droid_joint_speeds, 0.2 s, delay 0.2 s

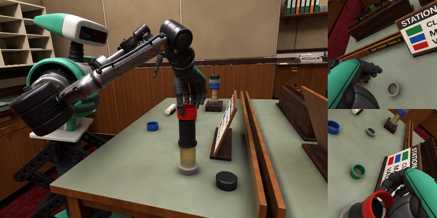R joints 82 78 -44 91 113 -90 -43, 492 -382 1011, -2 0 -100, 50 87 -1, 52, tips 15 12 124, 21 78 126, 4 80 125, -13 73 122, -28 75 109. L joints 134 31 -90 109 84 -89 79, 485 13 1069, 0 0 -100, -100 0 0, 96, tips 15 12 123, 21 -106 124, 4 -106 125, -13 -107 122, -28 -104 102. Torso joints 169. Base. Camera 383 -944 1171, 8 96 -27, 99 -10 -6

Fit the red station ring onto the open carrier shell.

[-0.23, 0.11, -0.06, 0.10, 0.05, 0.26, -0.13, 0.61, 0.000, 0.000, 0.000, 0.000, 0.000, 0.000, 0.000, 0.000, 0.000, 0.000, 0.000, 0.000, 0.000, 0.000, 0.000, 0.00, 0.00, 0.00, 0.00, 0.00, 0.00, 0.00, 0.00, 0.000, 0.000, 0.000, 0.000, 0.000, 0.000, 0.000, 0.000, 0.000, 0.000, 0.000, 0.000, 0.000, 0.000, 0.000, 0.000, 0.000, 0.000, 0.00]
